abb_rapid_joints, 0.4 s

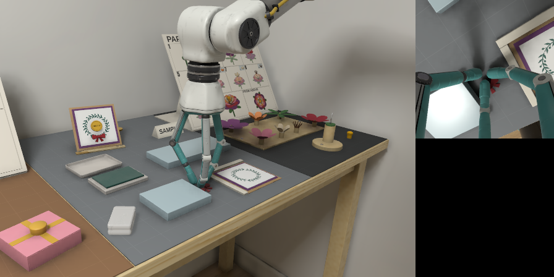R joints 80 26 -116 107 71 -65 -117, 483 -35 12, 0 0 -100, -91 -42 0, 8, tips 0 -11 199, 9 5 199, -9 5 199. Torso joints 455. Base. Camera 44 435 329, 63 -70 -33, -73 -68 4
MoveAbsJ [80.0,26.1,-115.8,107.2,70.5,-64.7,-116.9], vmax, fine, tool0;
g_MoveTo 8.4;
Set_thumb [0.0,-10.9,199.3];
Set_index [9.2,5.1,199.4];
Set_middle [-9.1,5.4,199.3];
Set_torso [454.6];
Set_base [0.0,0.0,0.0];

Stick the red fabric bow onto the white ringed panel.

MoveAbsJ [80.3,26.2,-115.6,107.5,71.0,-65.0,-117.0], vmax, fine, tool0;
g_MoveTo 8.8;
Set_thumb [0.0,-10.9,199.2];
Set_index [9.8,5.6,199.0];
Set_middle [-9.5,5.8,198.9];
